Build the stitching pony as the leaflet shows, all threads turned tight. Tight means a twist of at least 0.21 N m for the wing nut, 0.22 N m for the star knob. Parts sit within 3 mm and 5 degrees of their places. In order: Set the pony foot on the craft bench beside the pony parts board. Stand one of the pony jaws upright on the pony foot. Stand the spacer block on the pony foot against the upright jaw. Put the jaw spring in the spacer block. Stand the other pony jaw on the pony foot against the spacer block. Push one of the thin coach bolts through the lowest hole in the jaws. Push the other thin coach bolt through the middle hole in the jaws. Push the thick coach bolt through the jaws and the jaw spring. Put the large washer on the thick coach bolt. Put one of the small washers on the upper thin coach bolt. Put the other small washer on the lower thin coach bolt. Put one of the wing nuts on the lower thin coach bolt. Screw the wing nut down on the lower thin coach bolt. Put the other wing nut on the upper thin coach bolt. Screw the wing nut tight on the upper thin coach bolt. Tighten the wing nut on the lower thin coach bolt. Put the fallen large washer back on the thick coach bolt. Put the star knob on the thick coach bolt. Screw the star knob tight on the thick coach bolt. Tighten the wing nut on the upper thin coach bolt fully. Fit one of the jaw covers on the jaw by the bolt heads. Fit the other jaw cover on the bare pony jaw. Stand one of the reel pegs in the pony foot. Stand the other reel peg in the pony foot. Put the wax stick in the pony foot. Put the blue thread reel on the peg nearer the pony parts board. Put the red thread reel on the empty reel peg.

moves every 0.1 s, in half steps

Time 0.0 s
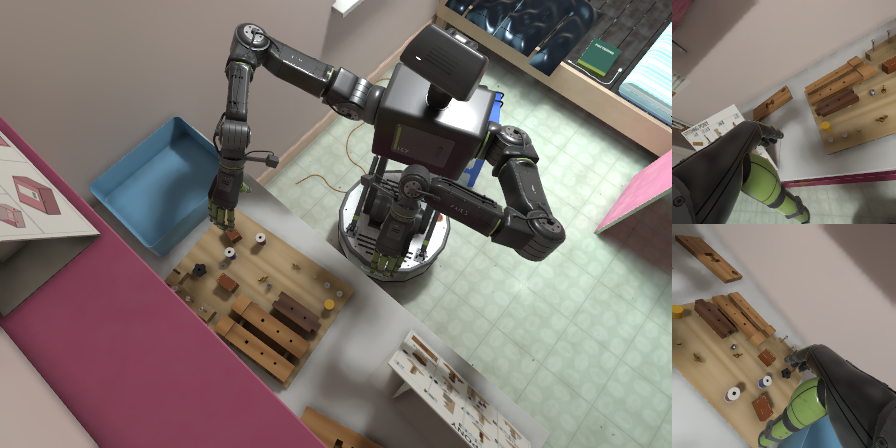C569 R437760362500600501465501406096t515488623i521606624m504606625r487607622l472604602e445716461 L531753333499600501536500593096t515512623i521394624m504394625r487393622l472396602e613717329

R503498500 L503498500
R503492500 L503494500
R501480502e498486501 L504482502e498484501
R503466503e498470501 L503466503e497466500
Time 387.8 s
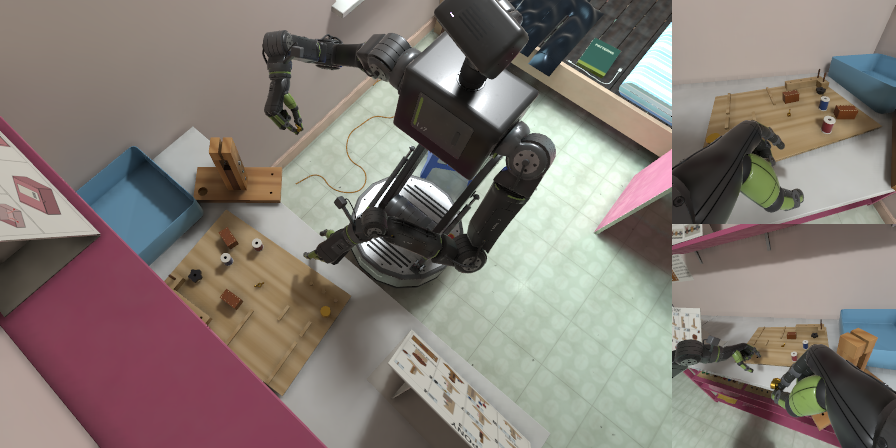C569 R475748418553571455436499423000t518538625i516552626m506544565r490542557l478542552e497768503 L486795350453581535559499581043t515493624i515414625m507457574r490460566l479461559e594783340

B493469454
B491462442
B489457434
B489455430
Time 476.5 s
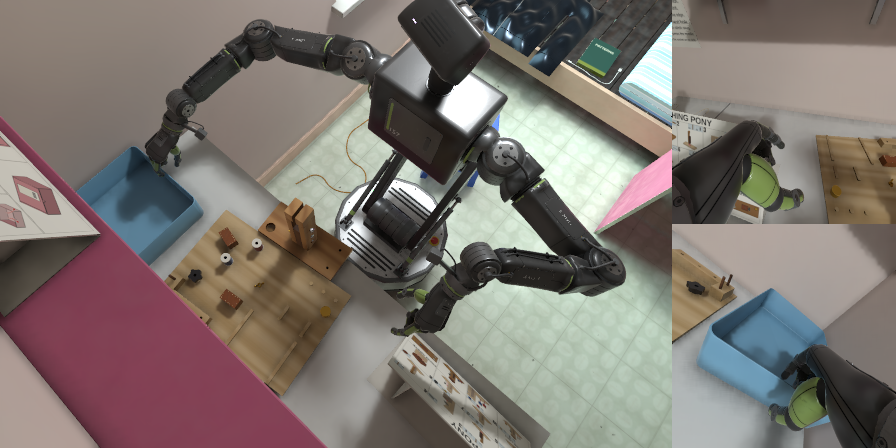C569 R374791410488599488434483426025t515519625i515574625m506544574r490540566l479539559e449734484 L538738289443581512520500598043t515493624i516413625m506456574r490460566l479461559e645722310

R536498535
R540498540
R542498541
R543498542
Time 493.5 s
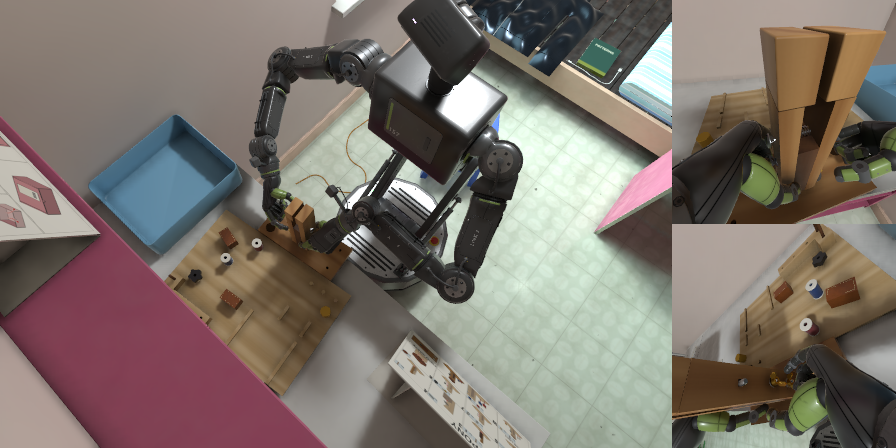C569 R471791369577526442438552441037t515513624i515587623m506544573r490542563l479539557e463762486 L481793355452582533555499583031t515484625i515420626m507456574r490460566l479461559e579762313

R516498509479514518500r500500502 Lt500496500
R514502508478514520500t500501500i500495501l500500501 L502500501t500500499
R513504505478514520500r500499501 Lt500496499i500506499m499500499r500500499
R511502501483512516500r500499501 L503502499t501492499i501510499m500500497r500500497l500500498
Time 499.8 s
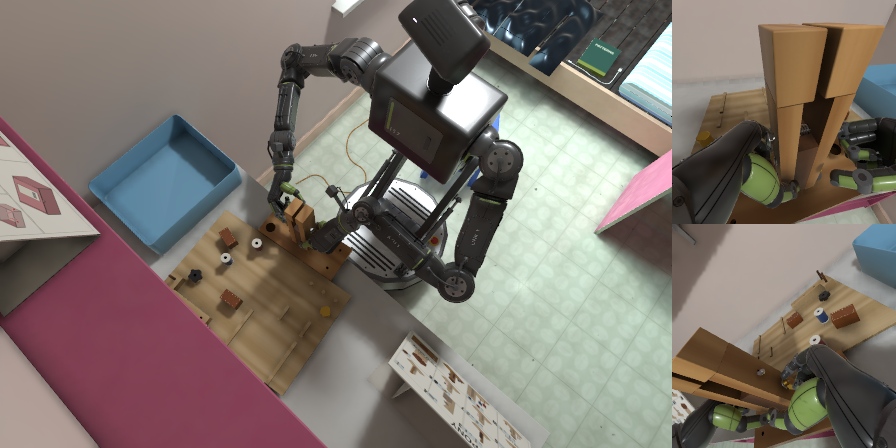C569 R473786368563526427422526443030t515514624i516575625m506543574r490540566l478539559e472767492 L481793355452582532555499583028t515481624i516421625m506455563r490457556l478458551e579763314

R500522500
R504524505i498508500
R509522509i498505500
R513516514
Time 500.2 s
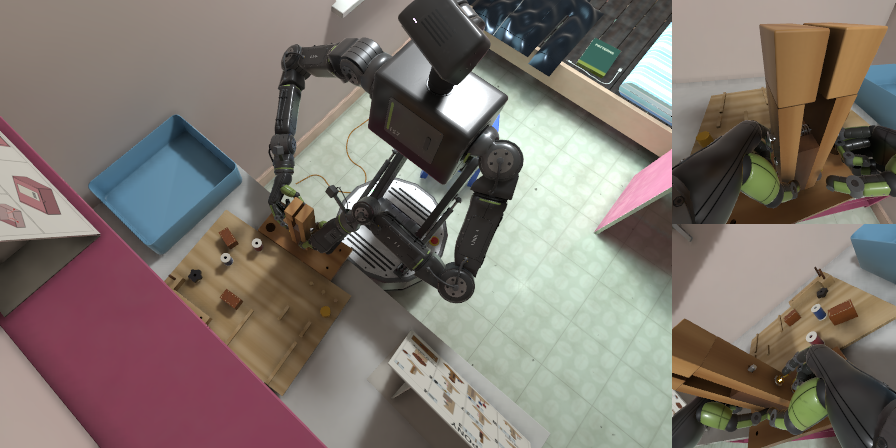C569 R473791368563526427422526443034t515514624i516583626m506543574r490540566l478539559e472767493 L481793355452582533555499583028t515481624i516421625m506455563r490457556l478458551e579763314

R516508517i498500500
R515500519i499497500
R515494519i499494500
R515486515i500495500
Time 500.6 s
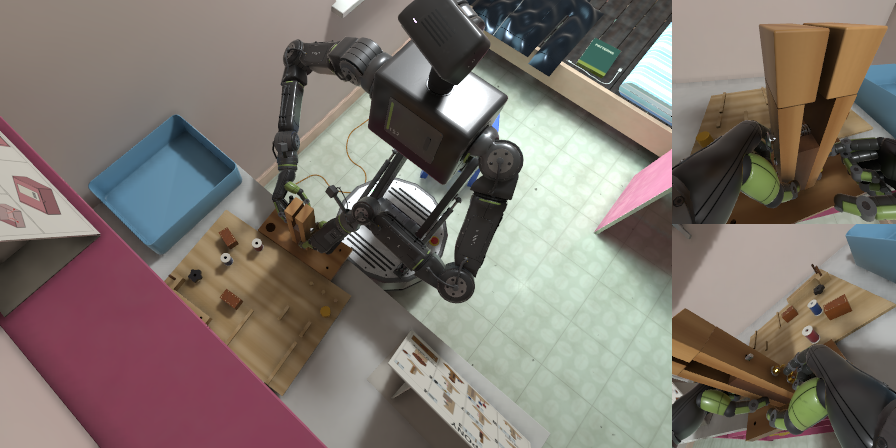C569 R476792372563526427422526443035t515514624i514583626m506543574r490540566l478539559e474766496 L481793355452582533555499583028t515481624i516421625m506455563r490457556l478458551e579763314

R512482511i501496500
R508478507
R504476502
R499478497
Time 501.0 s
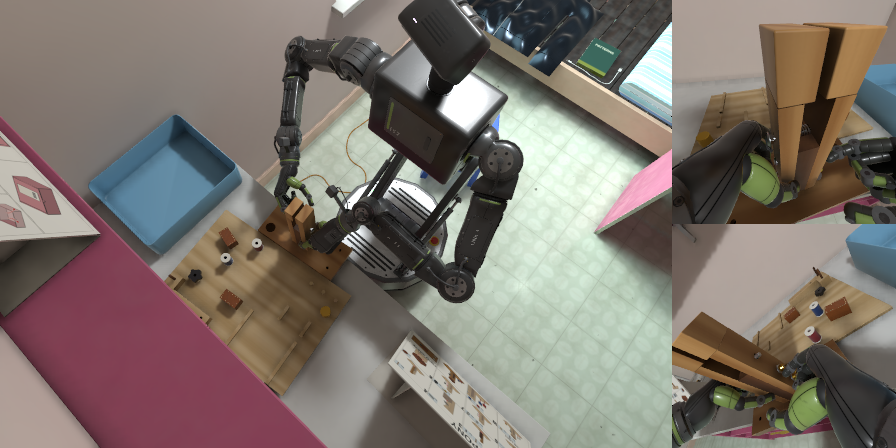C569 R478788374563526427422526443033t515514624i515579626m506543574r490540566l478539559e475765498 L481793355452582533555499583028t515481624i516421625m506455563r490457556l478458551e579763314

R498480492
R493482487
R491486484
R490492481 L502500501
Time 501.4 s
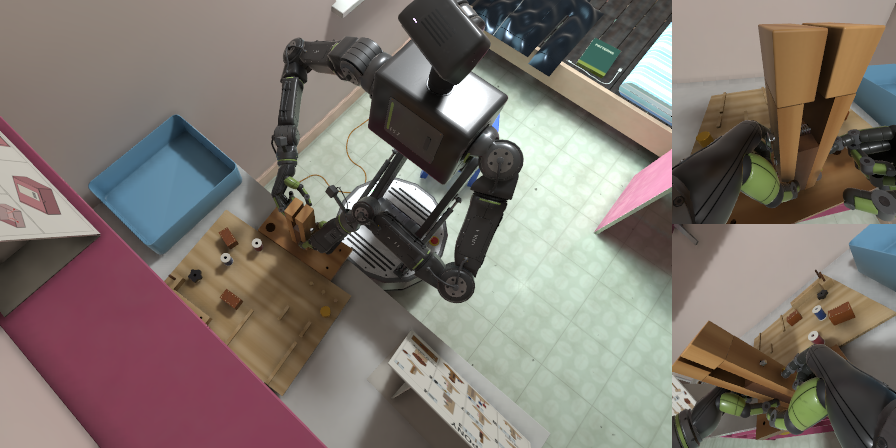C569 R476784372563526427422527443031t515514624i514577625m506543574r490540566l478539559e473765496 L481793355452582533555499583028t515481624i516421625m506455563r490457556l478458551e579763314

R490500481i501503500
R492506482i501504500
R492512485
R497518489i500508500
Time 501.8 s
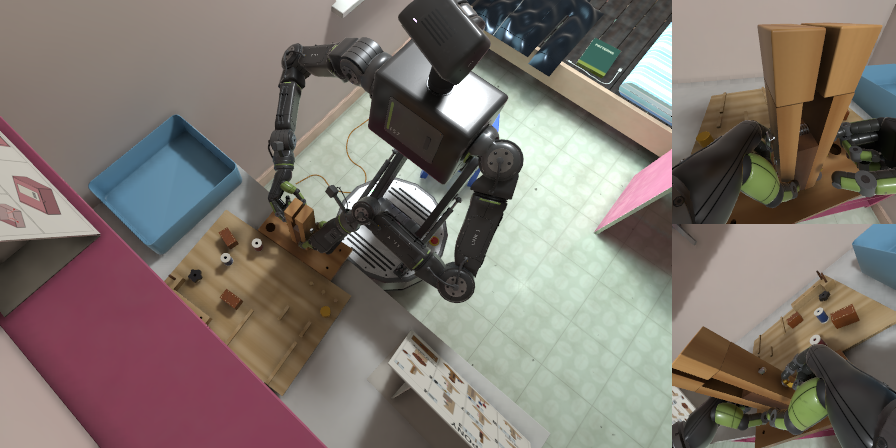C569 R474786368563526427422526443030t515514624i516574625m506543574r490540566l478539559e472767493 L481793355452582532555499583028t515481624i516421625m506455563r490457556l478458551e579763313

R499520493i500509500
R503524499i499509500
R506524506
R511520513
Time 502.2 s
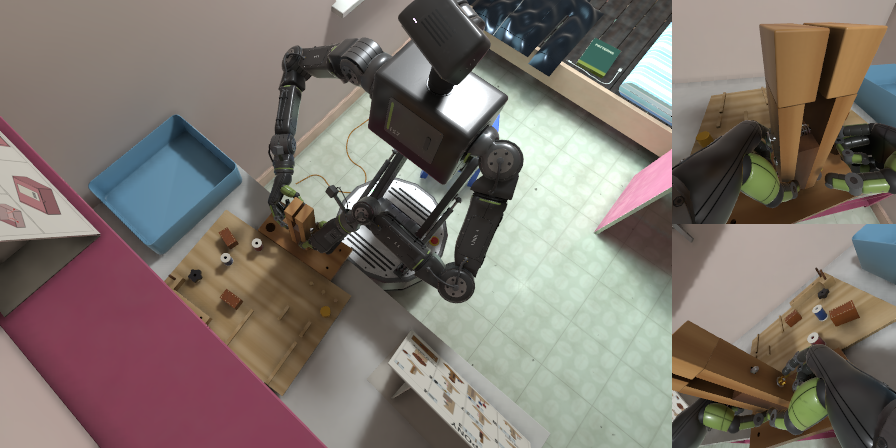C569 R473790368563526427422526443034t515514624i516583625m506543574r490540566l478539559e473768492 L481793355452582533555499583028t515481624i516421625m506455563r490457556l478458551e579763314

R514514517i498501500
R515506519
R515500519i498497500
R514492517i499495500
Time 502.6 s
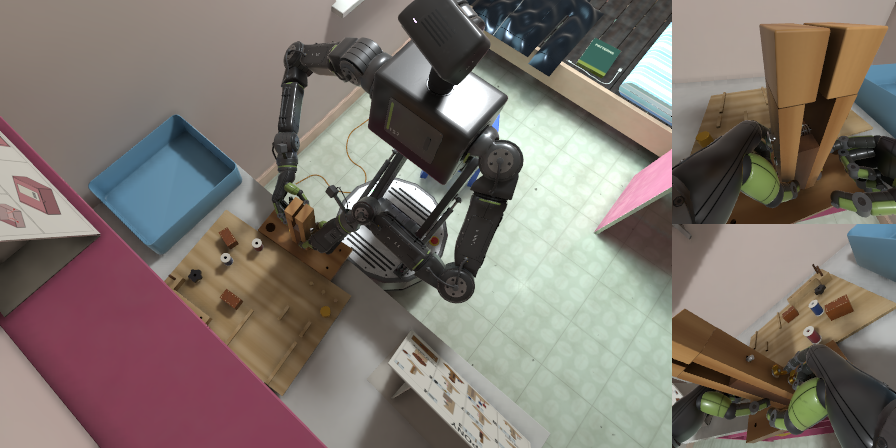C569 R476792371563526427422526443036t515514624i514586625m506543574r490540566l478539559e474767495 L481793355452582533556499583028t515481624i516421625m506455563r490457556l478458551e579763314

R513486514i500493500
R509482512i501492500
R507478508i501491500 Lt502489498i500511499
R505484503i501491500
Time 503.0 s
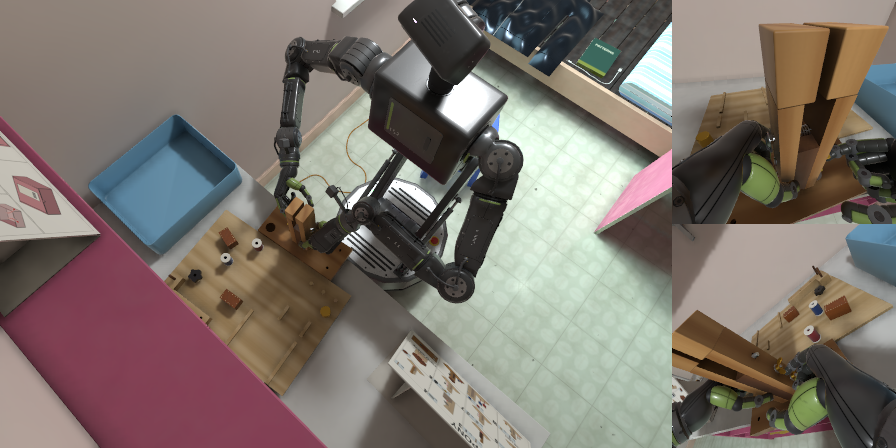C569 R477789374563526427422527443035t515514624i514583625m506543574r490540566l478539559e475765498 L481793355452582533556499583028t515481624i516421625m506455563r490457556l478458551e580763313

R504490500
Ri502494500
hold
hold
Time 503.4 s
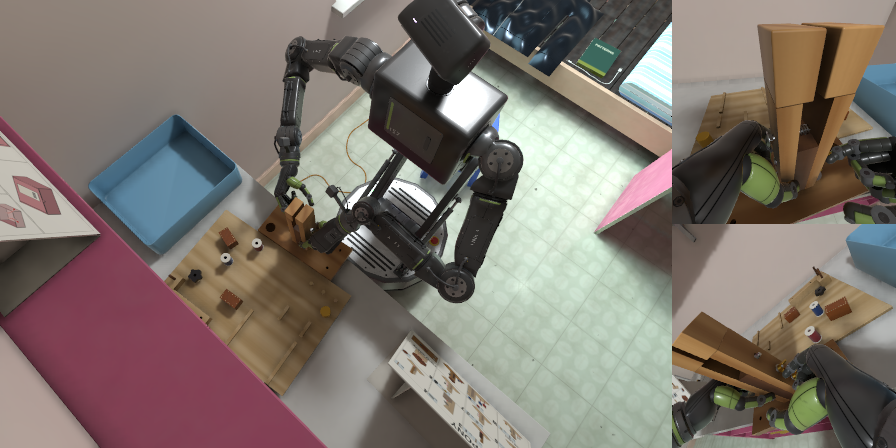C569 R478788374563526427422527443032t515514624i514577625m506543574r490540566l478539559e475765498 L481793355452582533556499583028t515481624i515421625m506455563r490457556l478458551e580763313

R501490498
R500482496
R498480492i501499500
R497484489500500500500i501502500
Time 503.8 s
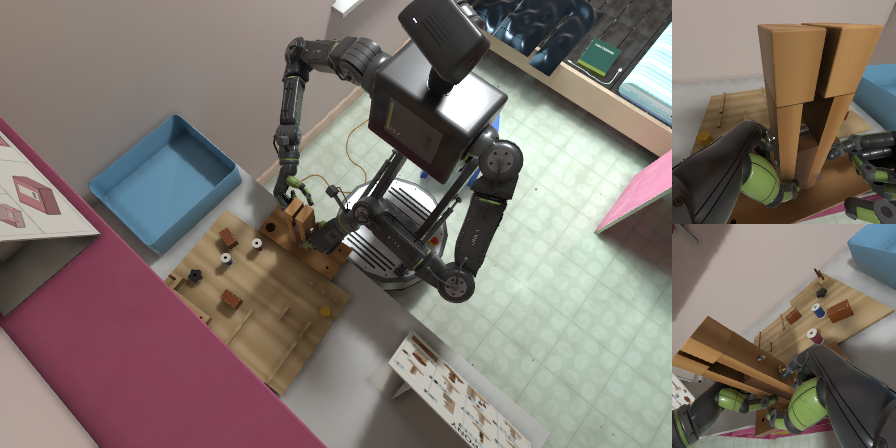C569 R477786373563526427422527443030t515514624i515575625m506543574r490540566l478539559e475765498 L481793355452582533556499583028t515481624i515421625m506455563r490457556l478458551e580763314

R493488487i501503501
R491492486i501504501
R492496485i500504501
R492500485i500505500
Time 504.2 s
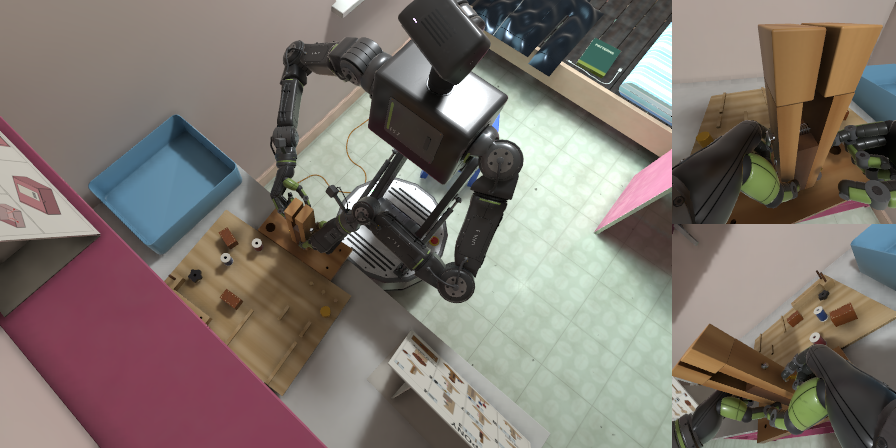C569 R475784370563526427423527443031t515514624i516576626m506543574r490540566l478539559e473767495 L481793355452582533556499583028t515481624i515421625m506455563r490457556l478458551e580763314

R493506487i500505500
R493510487i500506500
R495514488i500508500
R498516492i500508500
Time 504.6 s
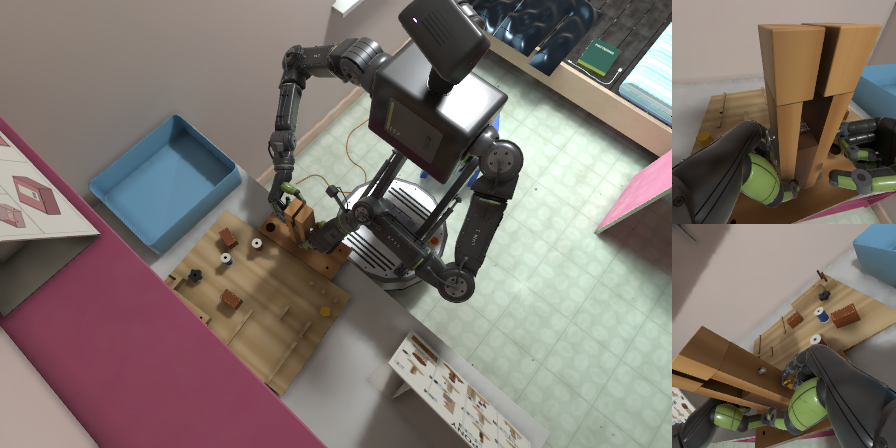C569 R474786368563526427422526443031t515514624i516576625m506543574r490540566l478539559e473768492 L481793355452582533555499583028t515480624i515420625m506455563r490457556l478458551e579763314

R499518497i499508500
R502520501
R506518506i498505500
R507516508
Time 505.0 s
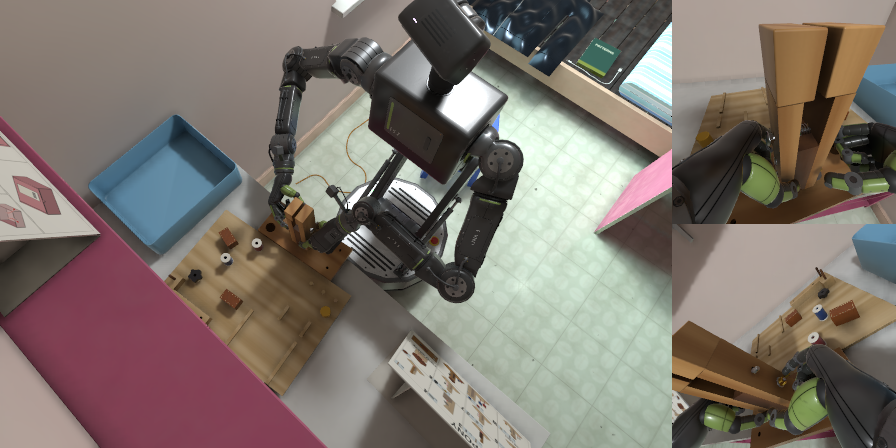C569 R474789368563526427422526443034t515514624i516583626m506543574r490540566l478539559e473769492 L481793356452582533556499583028t515481624i515421625m506455563r490457556l478458551e579763314

R506510506i498501500
Ri498499500
R504502502i498497500
Ri499496500
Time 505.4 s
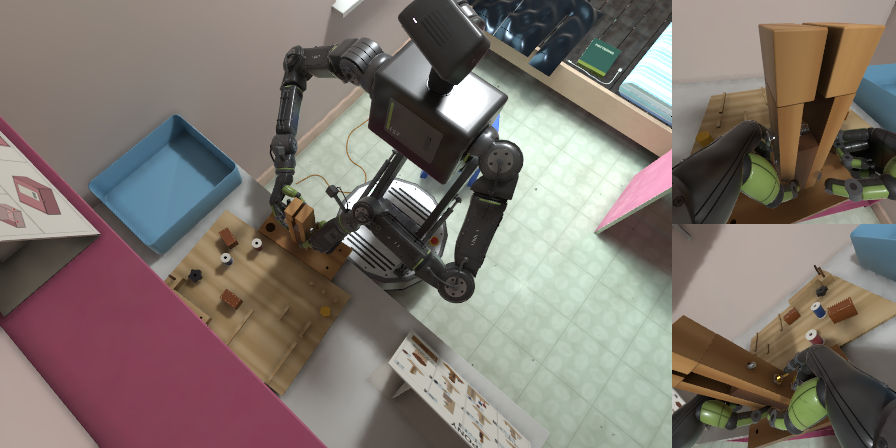C569 R474791368563526427422526443035t515514624i514584626m506543574r490540566l478539559e473769493 L481793356452582533556499583028t515481624i515421625m506455563r490457556l478458551e579763314

Ri500495499
Ri500494499
Ri501494499
R494494506i501494500
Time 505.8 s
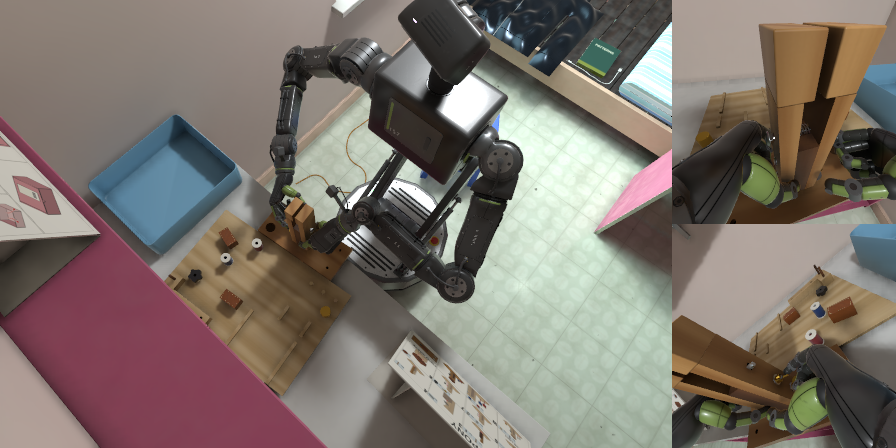C569 R474791368563526427422527443034t515514624i514582625m506543574r490540566l478539559e473769493 L481793355452582533556499583028t515481624i515421625m506455563r490457556l478458551e579763314

R481490515i501494500
R488480527i500494500
R515470540i500497500
R535472528i500502500
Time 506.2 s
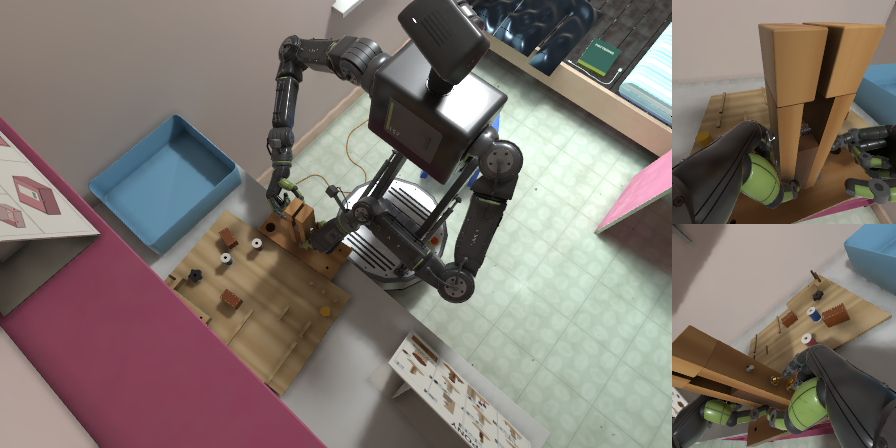C569 R473787374563526427422527443031t515514624i515576625m506543574r490540566l478539559e471761498 L481793355452582533556499583028t515481624i515421625m506455563r490457556l478458551e580763314

R536486501
R525494488 L503500499500500500500
hold
Lt500490499i501512499
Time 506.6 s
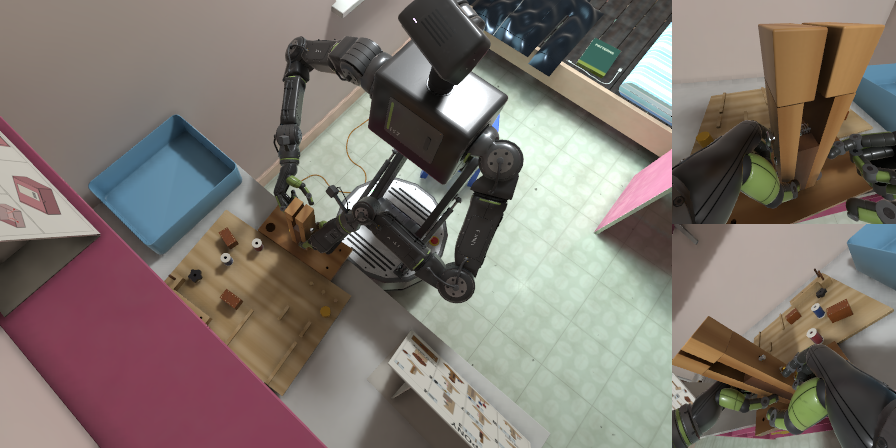C569 R478786374563526427422527443032t515514624i515579625m506543574r490540566l478539559e475765498 L482793355452582533556499583028t516481624i515421625m506455563r490457556l478458551e580763314

hold
hold
R500496496
R497490489
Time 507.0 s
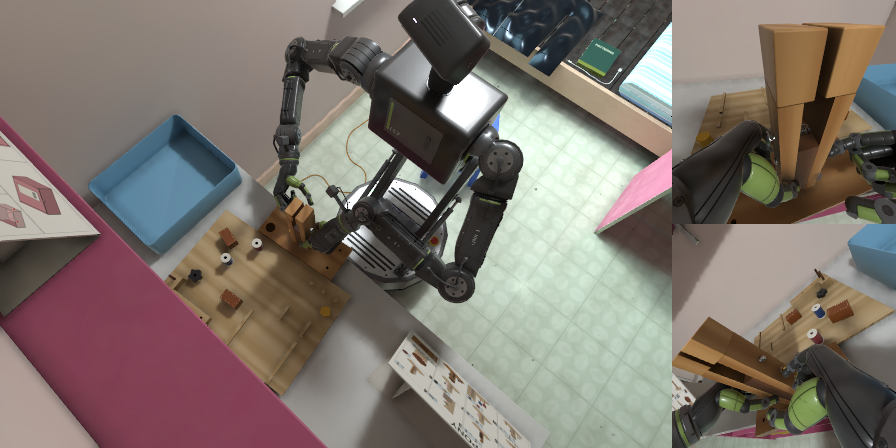C569 R477785373563526427422527443032t515514624i515578625m506543574r490540566l478539559e475765498 L482793355452582533556499583028t515481624i515421625m506455563r490457556l478458551e580763313

R494488485
R492490485i500502501
R492496485
R491500484i501503501
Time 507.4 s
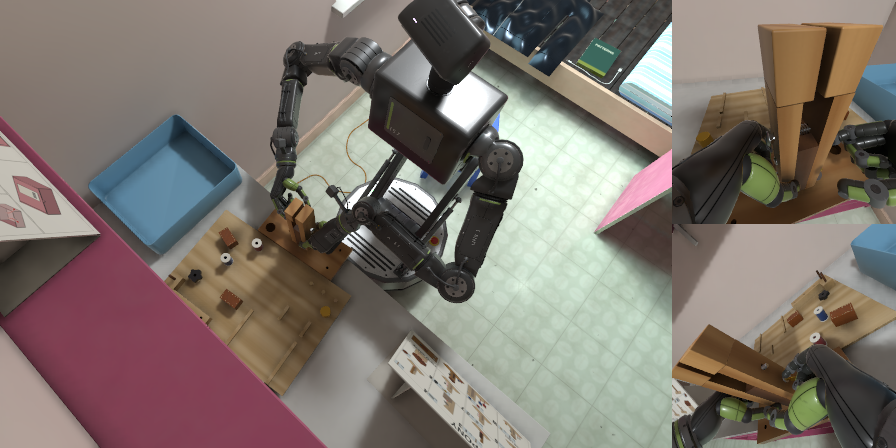C569 R475784370563526427423527443031t515514624i515577625m506543574r490540566l478539559e474767495 L482793355452582533556499583028t515481624i515421625m506455563r490457556l478458551e580763313

R495502488i501504500
R499500493i501505500
Ri500507500 L502500501
Ri500508500
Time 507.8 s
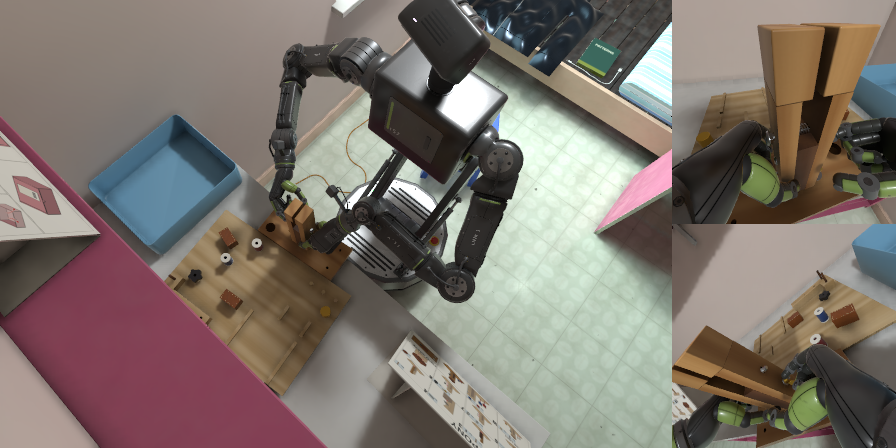C569 R475785369563526427422527443030t515514624i515575625m506543574r490540566l478539559e473768493 L482793355452582532556499583028t515480624i515420626m506455563r490457556l478458551e580763313

Ri500509500
hold
R500502496i500509501
R495506493i500510501
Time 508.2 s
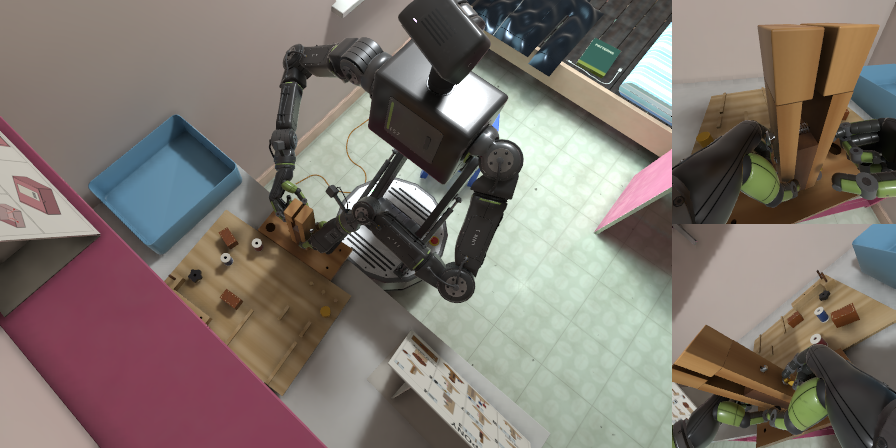C569 R474785369563526427422527443031t515514624i515577625m506543574r490540566l478539559e473768493 L482793355452582532555499583028t515480624i515420626m506455563r490457556l478458551e580763313

R496510491
R498512492
R500510496
Ri499503499
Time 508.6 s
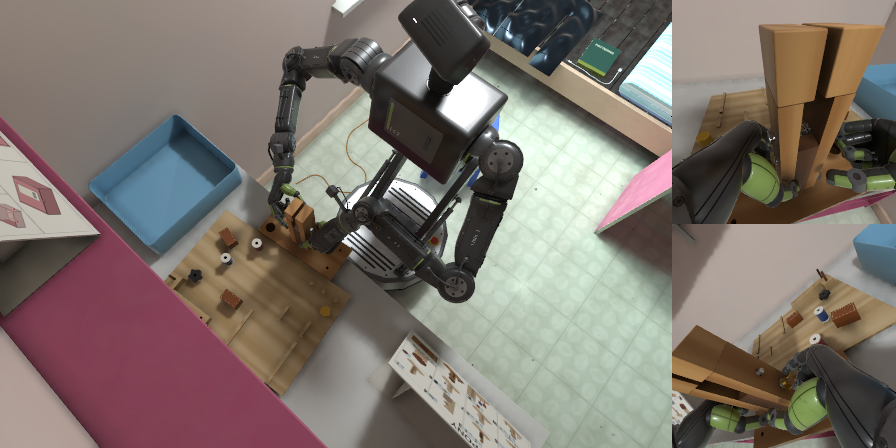C569 R473787367563526427422526443034t515514624i516583626m506543574r490540566l478539559e473769492 L482793355452582533556499583028t515481625i515421626m506455563r490457556l478458551e580763314

hold
Ri499501499
Ri498500500
R500504500i498499500
R500510500i498499500
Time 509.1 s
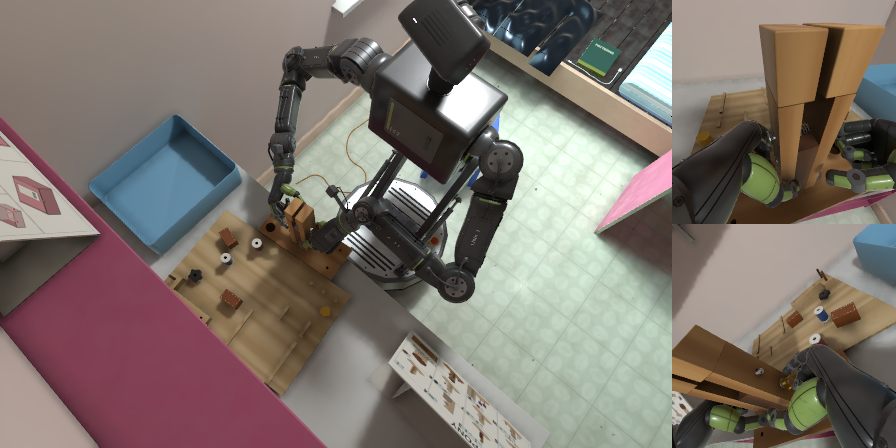C569 R473787367563526427422526443034t515514624i515583625m506543574r490540566l478539559e473769492 L482793355452582533556499583028t515481625i515421626m506455563r490457556l478458551e579763314

R504512502i499498500
R505512503
R504510505i499498500
hold
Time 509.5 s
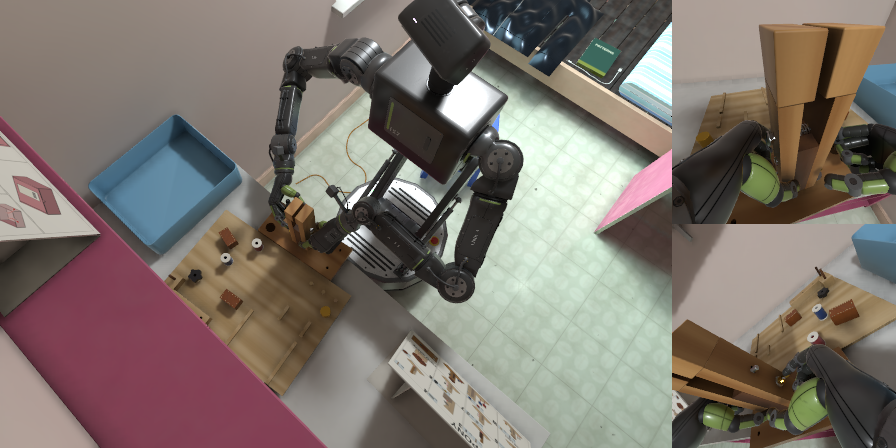C569 R474790368563526427422526443033t515514624i515581625m506543574r490540566l478539559e473769492 L482793356452582533556499583028t515481625i515421626m506455563r490457556l478458551e579763314

hold
Ri499498500
hold
R502500501
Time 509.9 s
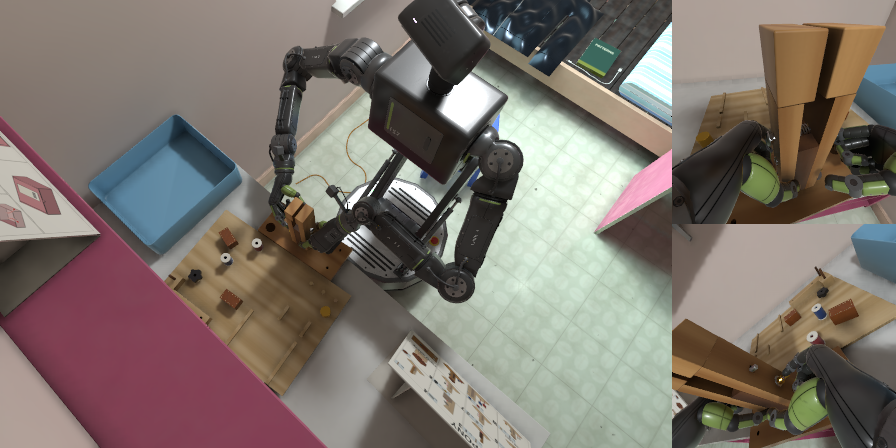C569 R474790368563526427422526443033t515514624i515580625m506543574r490540566l478539559e473769492 L482793356452582533556499583028t515481625i515421626m506455563r490457556l478458551e579763314

R491496509
R481490519
R496486532
R525482543i501500500
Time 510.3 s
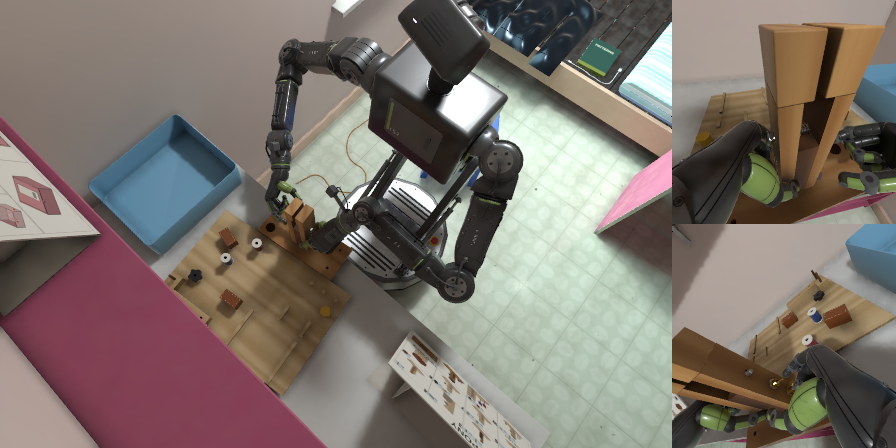C569 R471789372563526427422527443032t515514624i514579625m506543574r490540566l478539559e471763496 L481793355452582533556499583028t515481625i515421626m506455563r490457556l478458551e580763313

R538484527
R537492499
R523496487
hold
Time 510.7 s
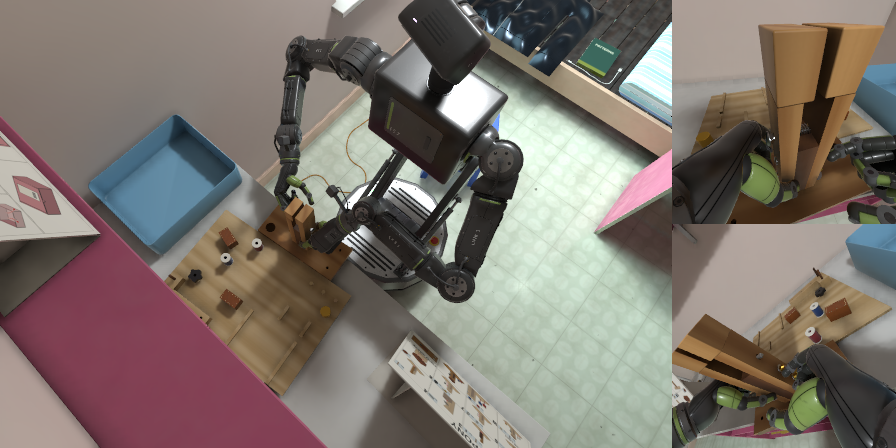C569 R478787374563526427422527443032t515514624i515579625m506543574r490540566l478539559e476765498 L482793355452582533556499583028t515481625i515421626m506455563r490457556l478458551e580763314

hold
hold
R500492496
R498486492
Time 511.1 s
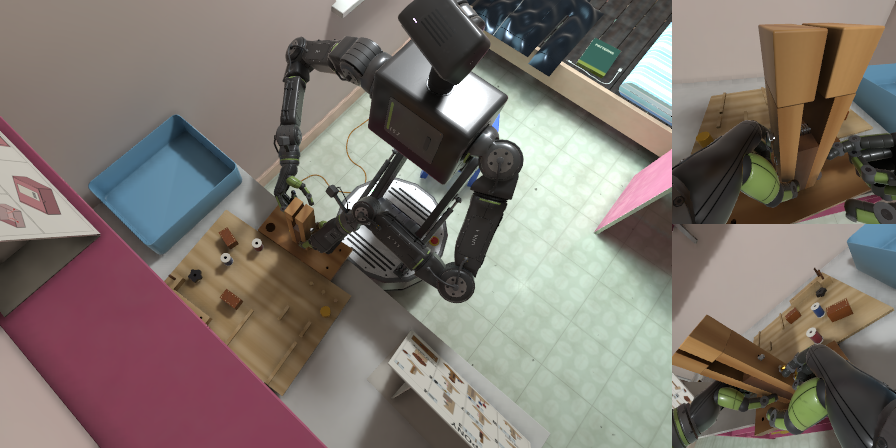C569 R478786373563526427422527443032t515514624i515579625m506543574r490540566l478539559e476765498 L482793355452582533556499583028t515481625i515421626m506455563r490457556l478458551e580763313

R495484488
R492486485i500501500
R491492484
R492496485i501503500
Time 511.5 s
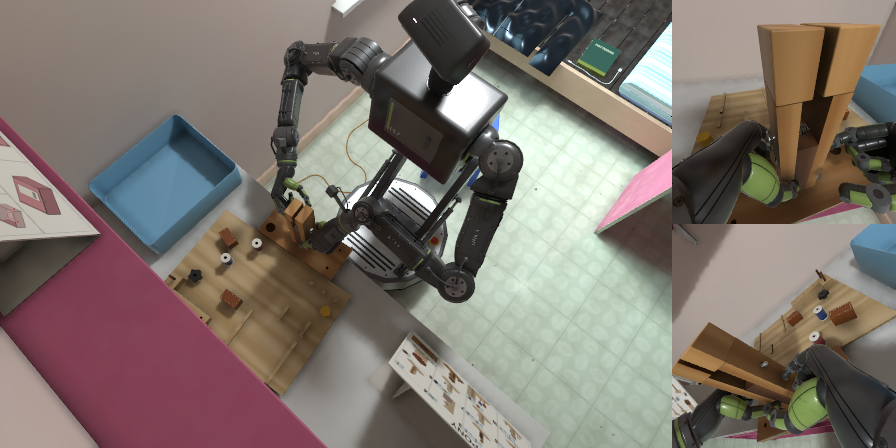C569 R476785371563526427423527443031t515514624i514576625m506543574r490540566l478539559e474767495 L481793355452582532555499583028t515481625i515421626m506455563r490457556l478458551e580763313

R495498488i501504500
Ri501506500
Ri501507501
R501496498i501508501
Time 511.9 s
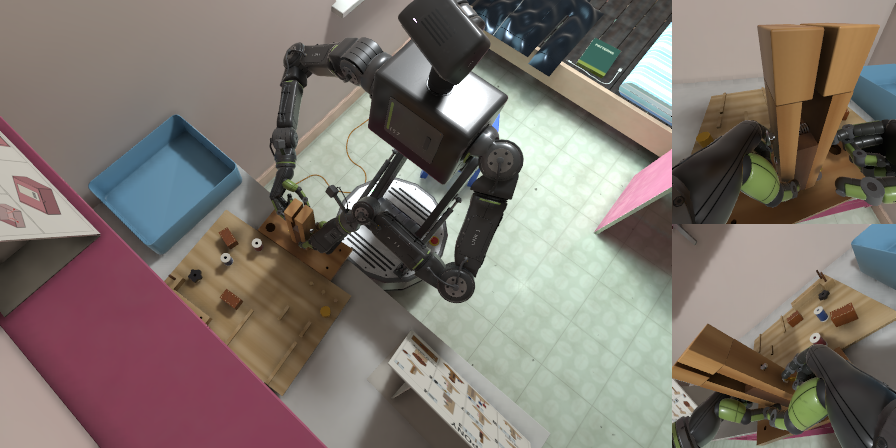C569 R475785370563526427423527443031t515514624i515576625m506543574r490540566l478539559e474768494 L481793355452582532555499583028t515481625i515421626m506455563r490457556l478458551e580763313

Ri500509501
R498500495i500509500
R494504490
R495508488i500509500
